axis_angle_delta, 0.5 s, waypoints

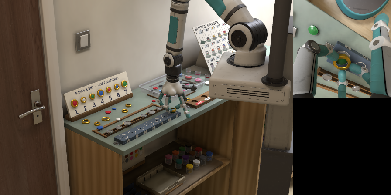R 395 -169 33, 0 0 -100, 74 67 0, 32, tips 0 -24 132, 98 -31 141, 14 19 133, -14 20 133, -93 -30 143. Base. Camera -89 1738 955, 28 -87 -40, -95 -30 -1

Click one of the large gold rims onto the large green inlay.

position: 0.0 -0.1 -0.9; gripper: 1.7; thumb: 0.0 0.3 -0.3; index: 0.3 -0.1 -0.3; middle: -0.1 -0.3 -0.1; ring: 0.2 -0.3 -0.2; little: 0.0 0.0 0.0
base: 0.0 0.0 0.0
